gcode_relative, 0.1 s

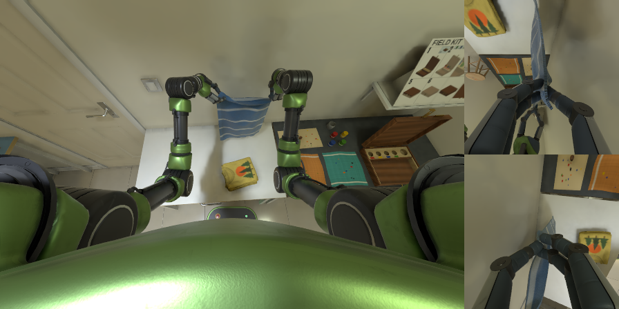R 652 -195 1258, 31 -1 -95, -91 -28 -29, 0, tips 0 -7 144, 12 5 146, -12 -2 144. L 641 51 1258, 19 -62 -76, 98 10 17, 0, tips 0 9 145, 12 -4 148, -12 -5 147. Base. Head 0 66. Camera 95 0 1820, 40 0 -91, 0 -100 0

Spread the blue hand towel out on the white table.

T1 G91 G1 X0.0 Y-1.4 Z-0.1
T2 G91 G1 X0.0 Y-1.5 Z0.1 A0.2 B-0.1 C-0.1 S0.1
M100 (base) 0.0 3.2 0.0
